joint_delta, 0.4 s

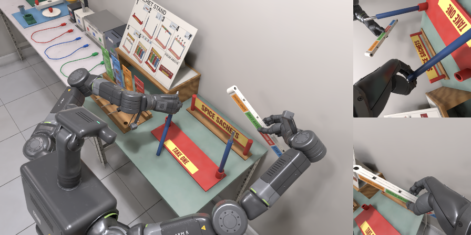R joints 123 37 -73 34 119 -83 10, 688 -290 271, -11 70 -71, 99 15 0, 15, tips 16 32 124, 24 62 125, 6 62 125, -10 43 56, -21 40 53. L joints 115 33 -75 117 45 -77 -5, 590 58 199, 82 34 -46, -37 93 2, 0, tips 17 -44 121, 23 -56 124, 6 -51 123, -10 -43 56, -21 -38 55. Torso joints 129. Base. Camera 13 -479 1003, 49 44 -75, 71 -70 5

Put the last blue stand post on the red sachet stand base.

R506501484500513503498485t502517495i499493498m499493497r500500499l501500500 L503520513540521604433500t500497498i500501500m500502499r500500500l500500500 B500500500
